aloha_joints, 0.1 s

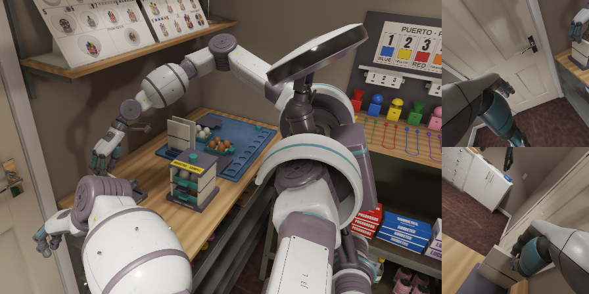R joints -48 146 54 94 -46 23 131, 780 -21 195, 15 9 -98, 24 96 12, 4, tips 22 45 153, 30 69 155, 6 70 154. L joints 85 94 -55 133 70 -65 45, 548 417 305, 1 0 -100, -100 -1 -1, 119, tips 22 14 152, 30 -130 154, 6 -130 154. Torso joints 472. Base. Camera 99 837 931, 23 -83 -51, -95 -29 5
[1.482, 1.647, -0.959, 2.324, 1.222, -1.133, 0.787, 1.00, 0.022, 0.014, 0.152, 0.030, -0.130, 0.154, 0.006, -0.130, 0.154, -0.837, 2.556, 0.942, 1.635, -0.804, 0.409, 2.293, 0.04, 0.022, 0.045, 0.153, 0.030, 0.069, 0.155, 0.006, 0.070, 0.154, 0.472, 0.000, 0.000, 0.000]

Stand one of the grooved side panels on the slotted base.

[1.485, 1.648, -0.956, 2.325, 1.226, -1.135, 0.785, 1.00, 0.022, 0.014, 0.152, 0.030, -0.130, 0.154, 0.006, -0.130, 0.154, -0.862, 2.551, 0.973, 1.606, -0.773, 0.447, 2.268, 0.00, 0.024, 0.065, 0.147, 0.029, 0.054, 0.149, 0.006, 0.064, 0.152, 0.471, 0.000, 0.000, 0.000]
